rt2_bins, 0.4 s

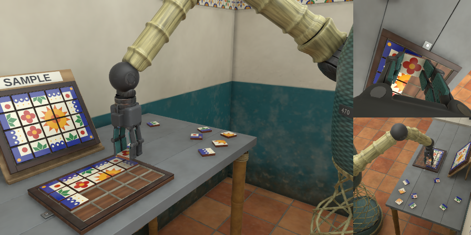R 808 -138 72, 2 -3 -100, -82 58 -3, 49. Base. Camera 722 671 410, -8 -96 -28, -100 9 -1

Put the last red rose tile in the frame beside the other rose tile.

0 174 215 125 123 122 105 161 128 128 128
